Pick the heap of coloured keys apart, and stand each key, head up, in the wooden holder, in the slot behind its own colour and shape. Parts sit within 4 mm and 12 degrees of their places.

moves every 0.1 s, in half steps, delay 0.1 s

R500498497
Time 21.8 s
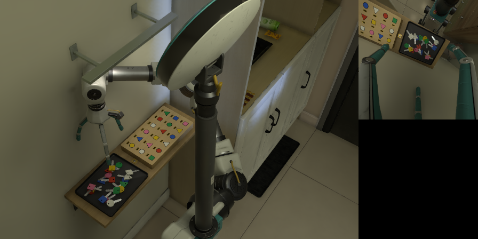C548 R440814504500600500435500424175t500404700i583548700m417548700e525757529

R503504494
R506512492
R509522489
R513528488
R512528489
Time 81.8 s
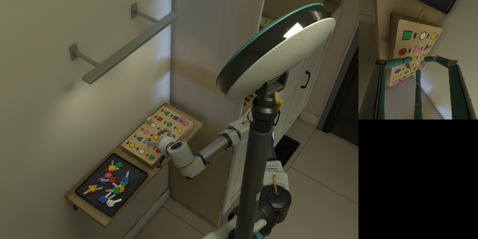C548 R488855542466562571449425542039t500474700i522513700m477513700e594815533

R441490415510418388500
R435494405505414392500
R432496400501410397500
R428500398496406400500
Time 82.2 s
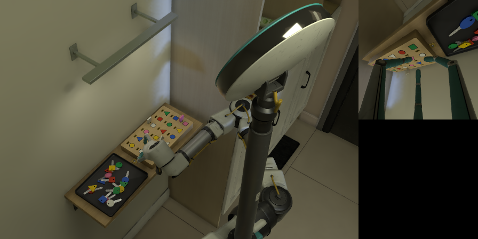C548 R477855525482577561402481494039t500474700i522513700m478513700e567795529

R427504397491402404500
R428506398486398408500
R429508401482396413500e390470437
R433510406477394416500
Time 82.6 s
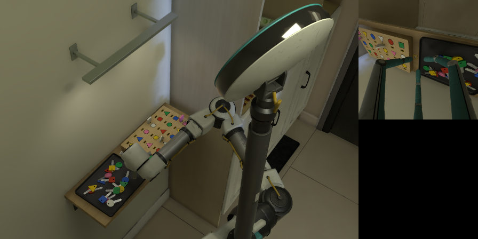C548 R466857507496587548425529441039t500474700i522513700m478513700e547788519

R438512412474392421500
R445514423467388426500e419488438
R451516435464386431500e427500441
R459516450459386438500e440492446
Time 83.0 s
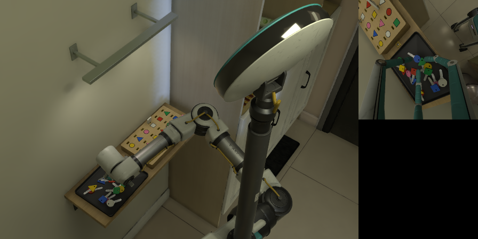C548 R457860495509593536483537409039t500474700i522513700m478513700e534786511

R470520463457392444500e449510455
R481518479466422462500e465508470
R492520487480454480500e482514487
R496514495e491512496
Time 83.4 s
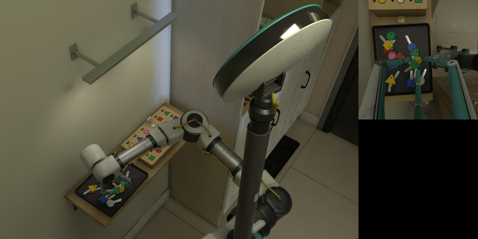C548 R453864488521595523543512410039t500474700i522513700m478513700e525786502

R500506497498494499500
hold
R501502498
hold
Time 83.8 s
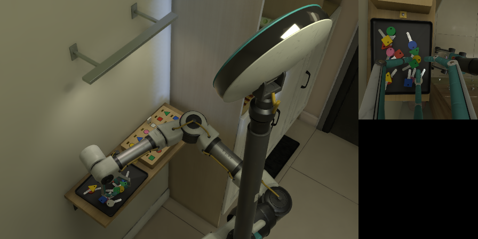C548 R453865488521595522547510412039t500474700i522513700m478513700e524787502

hold
R500498497
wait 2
R500506497
R502516497
R502524497
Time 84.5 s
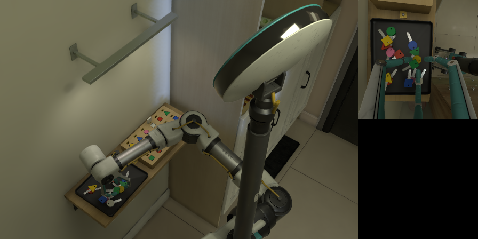C548 R453866488521595522547510412039t500474700i522513700m478513700e524788502

R503528500
R501522498
R501514498t500503500i496498500m503498500
R498506499t500509500i495497500m508495500
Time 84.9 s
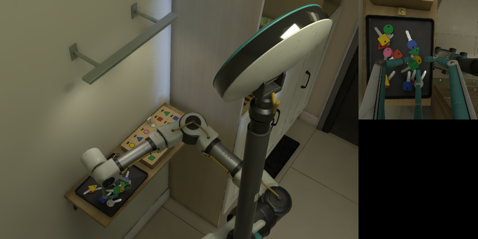C548 R454870488521595522547510412039t500474700i522513700m478513700e524790503

Rt500510500i495497500m505497500
Rt500501500i495497500m501499500
Rt500503499i497498499m504496498
Rt500502499
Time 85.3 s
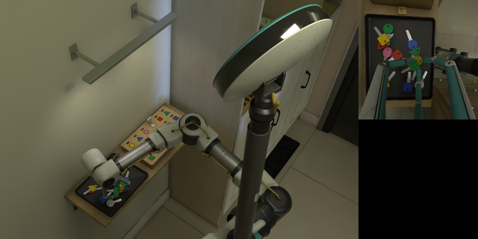C548 R453871488521595522547510412028t500480700i516509700m481512701e524791503

R500498497t500503499
R500494497
R500490497
R498484496
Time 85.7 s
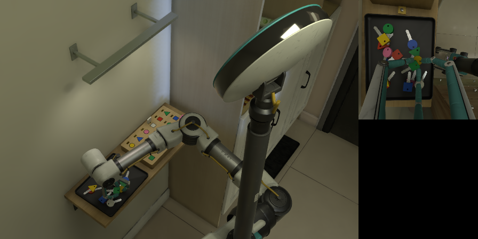C548 R453871488521595522547510412026t500480700i514508699m482512700e524791503

R498476496
R500468497
R500464497
R501468498
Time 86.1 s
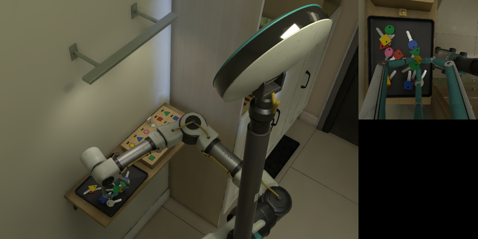C548 R453868488521595522547510412026t500480700i514508699m482512700e524789502

R501478498
R500486497
R500492497
hold
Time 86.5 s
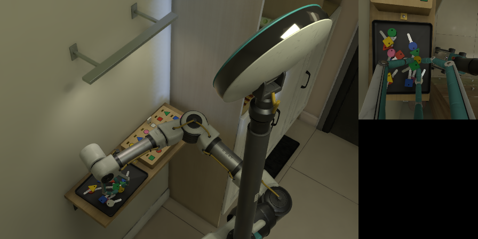C548 R453864488521595522547510412026t500480700i514508699m482512700e525787502

hold
hold
R509492504501516506500
R523486517503534512500
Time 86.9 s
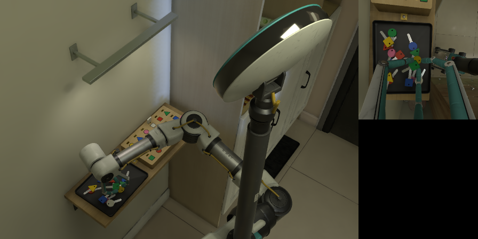C548 R453863488521595522547510412026t500480700i514508699m482512700e525787502

R551480542505562524500
R577478564505582531500e606472578
R597482581504594532500e635470587
R605488587499594532500e647480583
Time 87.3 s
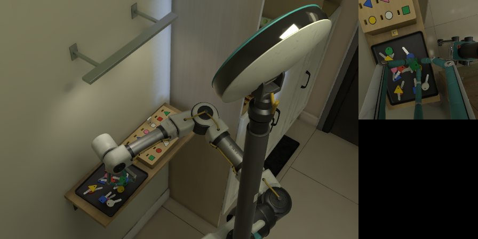C548 R461861496515597518511517402026t500480700i514508699m482512700e535785510

R605496590497596528500e650498576
R602506587495598526500e650510566
R588516577493604527500e640518553
R572526558491602526500e622522540
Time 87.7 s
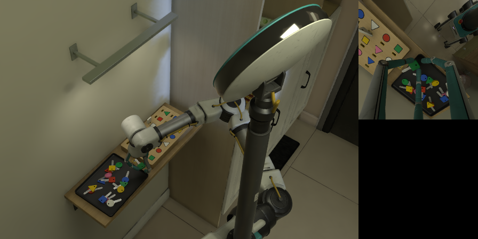C548 R478861511506599510454512412026t500480700i514508699m482512700e560783524

R544528535493574517500
R521524515495540506500
R506516502
R500508497500504500500
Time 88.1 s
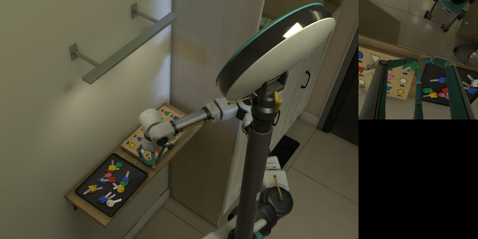C548 R486866517500600505422503437026t500480700i514508699m482512700e576786529

hold
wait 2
R500496497
R500490497502506501500
R501484498510534517500
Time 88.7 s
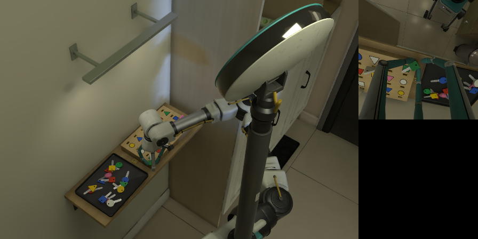C548 R486866517499600505422503438026t500480700i514508699m483512700e576786529

R503476500516566536500
R505472504517590555500
R501468508514600565500e592512510
R497468515506604574500e586528508
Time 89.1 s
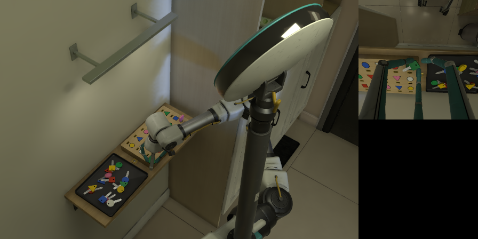C548 R485863518486598515407492464026t500480700i514508699m483512700e584786530

R494468518498602578500e580542509
R492468521490598585500e577564510
R491468523484594590500e573578509
R489472525476588594500
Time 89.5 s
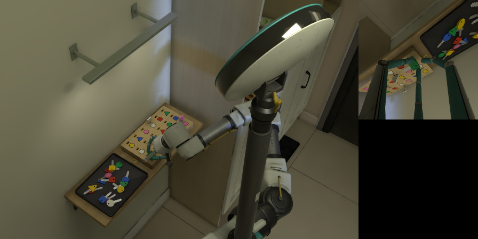C548 R483857523459585533415452519026t500480700i514508699m483512700e597791532

R488474526472580599500
R489480525466572604500
R492486521462564606500e558628488
R494494518455556608500e557630480
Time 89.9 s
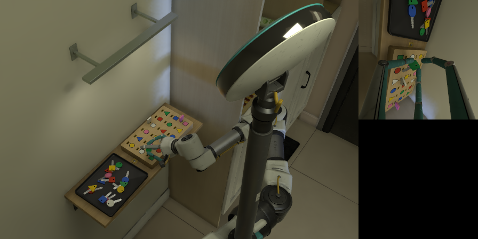C548 R479852529437562547471425559026t500480700i514508699m483512700e607808532

R496500512455546606500e550626472
R498510506465532586500e540608472
R499516502477518558500e529576477
R498516499490508530500
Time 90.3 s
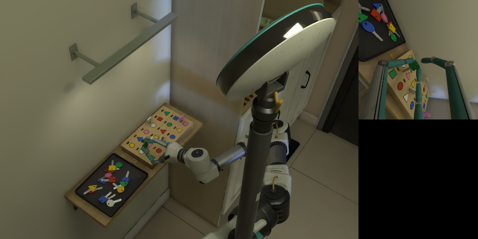C548 R478850532424534556531444577026t500480700i514508699m483512700e614829529

R498510499
R498504499499502504500
hold
R500500497
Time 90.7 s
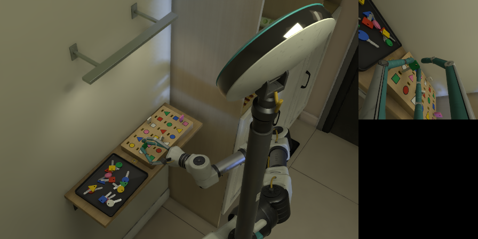C548 R478852533422526557541452578026t500480700i514508699m483512700e616834527

hold
hold
hold
R501496496497500498500t500504499i499500499m503495499
R501496496494502495500
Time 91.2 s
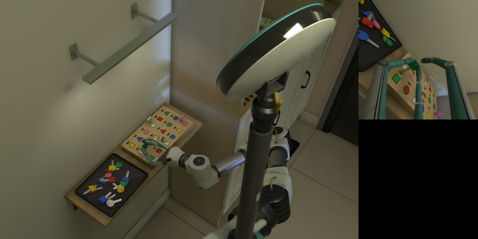C548 R478852533422526557542453578026t500480700i514508699m483512700e616835527

R501500496
R499504494
R499510494500500497500
R501510496
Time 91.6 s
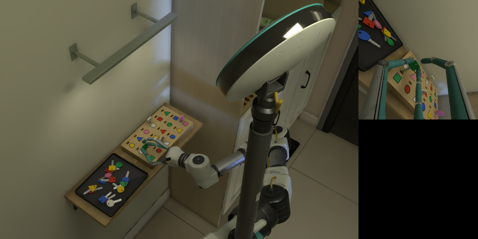C548 R478853533423529557541454579025t500480700i513508698m482511700e615834528

R501508496500500500500
R505504494502500501500
R509502492502500504500
R512502487505500506500
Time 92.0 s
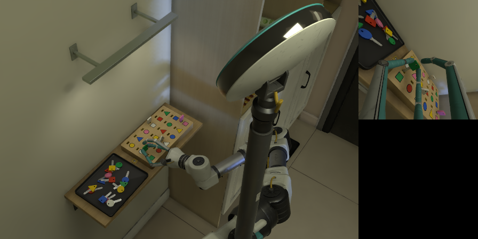C548 R478854532423529557541454578025t500480700i513508698m482511700e615835527

R512508487507500508500
R511512488507500508500
R506516492505500506500
R505518494e515506493
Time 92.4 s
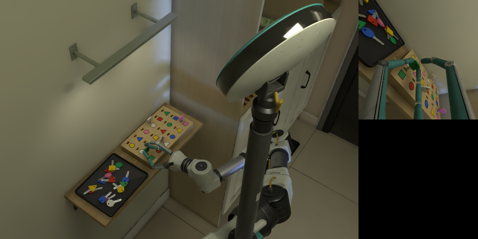C548 R480856531422524558543453577025t500480700i513508698m482511700e618839526

R501518496
R500514497500500503500
R500508497
hold
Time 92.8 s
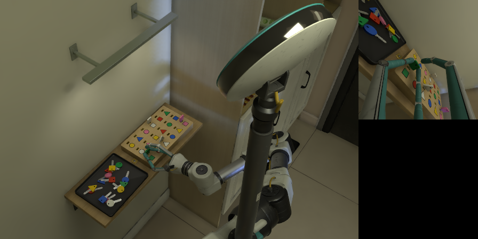C548 R481859531422522558544453577025t500480700i513508698m482511700e618839525

hold
hold
R500496497t500502499m502497499
Rt500499500m500500501
R502490497i501501500m499500500
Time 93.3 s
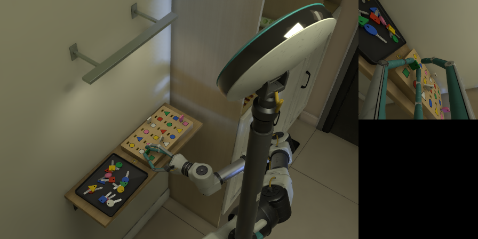C548 R481859531422522558544453577025t500480699i513508698m482512700e618840525

R504486495501498498500t500498500i502501500m499501500
R506476492505496489500t500498500i503501500m498501499
R507468488512492474500t500497500i503502500m497501500
R497464480524482443500i505503501e481426526
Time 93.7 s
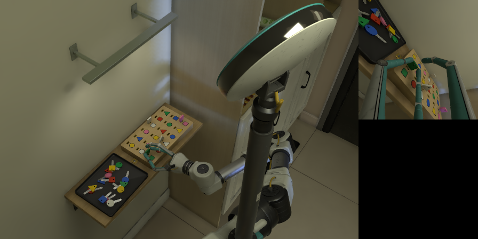C548 R482856530422525557540449576031t500477700i516509698m479513700e619837526

R486468472534470416500t500498500i505503501m498500500e453392537
R471478462542456399500t500497500i506503501m498501500e426368540
R461486452542444392500e404356533
R453494446539434392500e390350521
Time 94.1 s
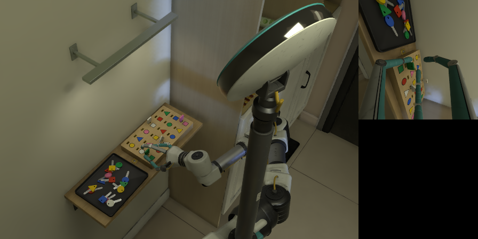C548 R478854525430552550490425565040t500473700i523513699m477514700e607818532

R448500439534426396500i501501500m499500499e385350508
R442506437528418401500e379362493
R438508435520412405500
R439512438513404411500
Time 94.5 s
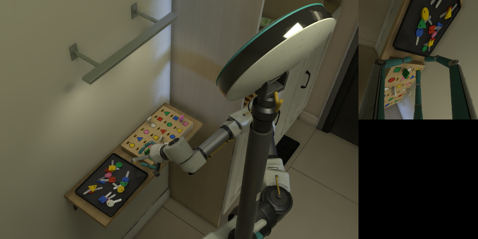C548 R471856515447577536432436537042t500473700i523514699m476514699e591799533

R438516439506398418500
R444520444497394423500
R448524452489390430500
R457524464482388437500
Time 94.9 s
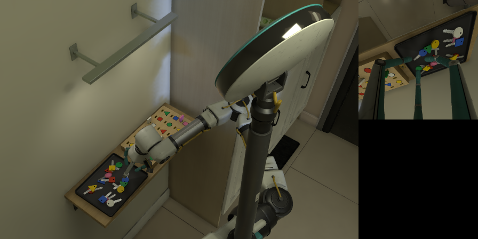C548 R462861505474595516404477484042t500473700i523514699m476514699e569785527

R467526471477392446500
R480524480479422465500
R491522488
R498514496495484494500
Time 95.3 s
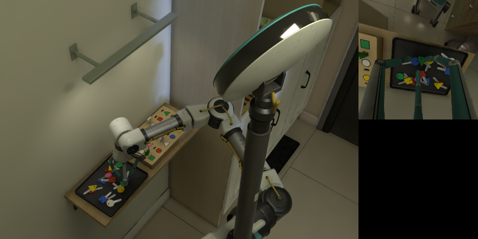C548 R458866500499600496423497436042t500473700i523514699m476514699e550788521

hold
R501502498
hold
hold
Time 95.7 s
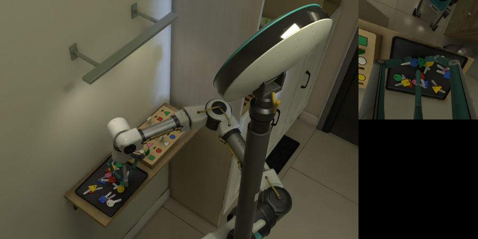C548 R458867500501600495426498433042t500473700i523514699m476514699e548790520

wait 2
R500508497
R500516497
R501524498e499510502
R501526498
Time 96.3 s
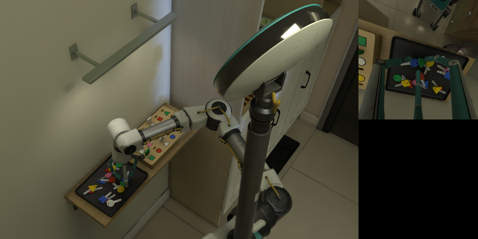C548 R458868500501600495425498433042t500473700i523514699m476514699e548791521

R500522497
R500514497t500503500i498499500m502499500
Rt500509500i493496500m507496500
R500502500t500502500i499499500m501499500
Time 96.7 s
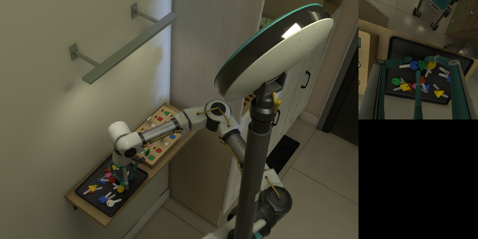C548 R458872500501600495425498433041t500473700i523514699m476514699e548792521

Rt500502500i498499500m502499500
R500500497t500500499
Rt500502500i497498500m503498500
R500498497
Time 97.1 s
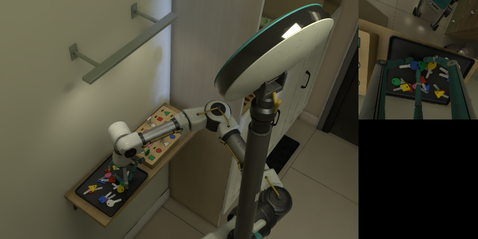C548 R458873500501600495425498433034t500477699i520512699m479513699e548792521

R500496497
R500492497
R500484497
R500476497t500502499
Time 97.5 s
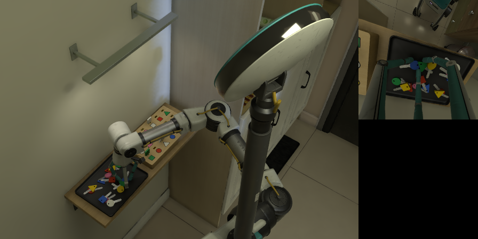C548 R458872500501600495425498433031t500478700i518510699m480512700e548792521

R500468497t500503499i499500499m502497499
R500466497i499499500m502499500
R500468497
R500478497t500503501i497498501m503499501
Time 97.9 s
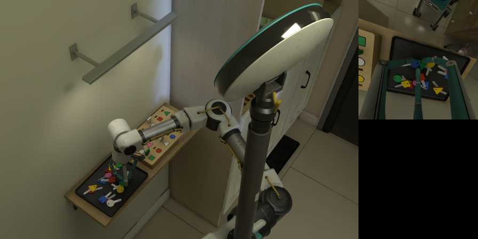C548 R458868500501600495426498433026t500481699i517510699m482510699e548790520

Rt500501500i499500500m501499500
R500494497t500499500
Rt500502499i498499499m502498499
Rt500502500m502499500
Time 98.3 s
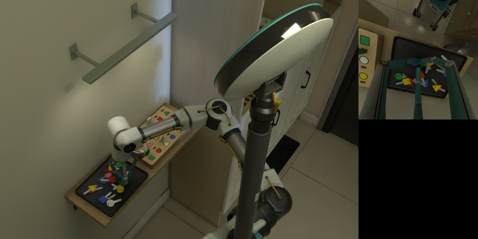C548 R458866500501600495425498433023t500481699i515509699m484509699e548789520

R500490497t500499500i501501500m499501500
R500484497t500492501i507504501m493504501
Rt500489501i510506501m491506501
Rm493504500
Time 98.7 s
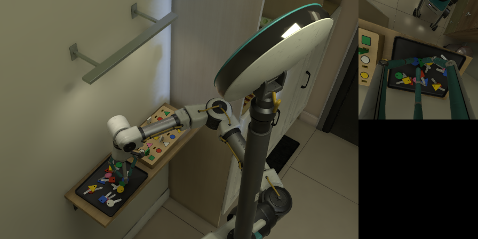C548 R458864500501600495425498433030t500478699i518511699m481511700e548789520

R500496497i504502500
hold
hold
R492484494504492498500
R479472487508482499500m499501500
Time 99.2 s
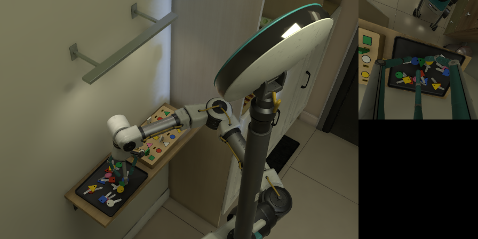C548 R458864500501600495425498433042t500472700i524514700m476514699e548788520

R453458480512472497500
R427452471515466496500
R405454467518464493500e397480417
R394466465518462493500e391488405
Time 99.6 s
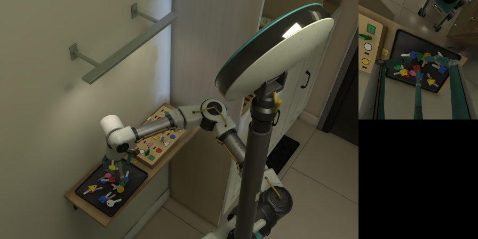C548 R450857498503600502437504422043t500472700i524514700m475514699e536785511

R390490467518462493500e390504397
R396514473518464493500
R413550483514472495500
R433572493510484497500
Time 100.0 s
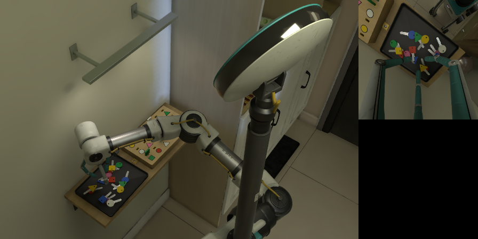C548 R434855494506599512454513412043t500472700i524514700m475514700e521785498

R462564502
R483542500
R496518499502498501500
hold
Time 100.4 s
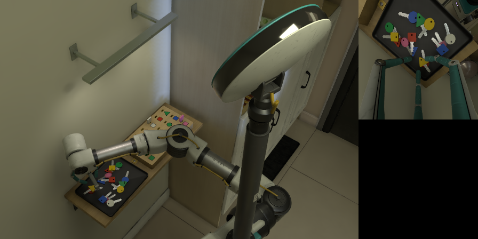C548 R425866494507599516460517410043t500472700i524514700m475514700e513793489

R501502498
hold
hold
hold
